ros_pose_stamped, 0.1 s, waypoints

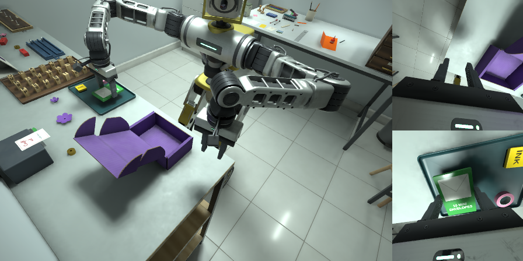R 410 -280 47, 0 0 -100, -1 -100 0, 74. L 461 266 141, 0 0 -100, 14 -99 0, 40. Base. Camera 820 420 618, -59 -36 -72, -59 80 9
right_pose: {position: {x: 0.4097, y: -0.2805, z: 0.0473}, orientation: {x: 1.000, y: -0.004, z: 0.001, w: 0.002}}
right_gripper: {position: 0.0737}
left_pose: {position: {x: 0.4612, y: 0.2661, z: 0.1415}, orientation: {x: -0.998, y: -0.070, z: -0.003, w: 0.002}}
left_gripper: {position: 0.0398}
base: {forward: 0.0000, left: 0.0000, turn_left: 0.000}

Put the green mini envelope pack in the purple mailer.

right_pose: {position: {x: 0.4181, y: -0.2245, z: 0.1073}, orientation: {x: 1.000, y: -0.004, z: 0.000, w: -0.003}}
right_gripper: {position: 0.0714}
left_pose: {position: {x: 0.4612, y: 0.2664, z: 0.1421}, orientation: {x: -0.998, y: -0.069, z: -0.004, w: 0.003}}
base: {forward: 0.0003, left: 0.0000, turn_left: 0.000}
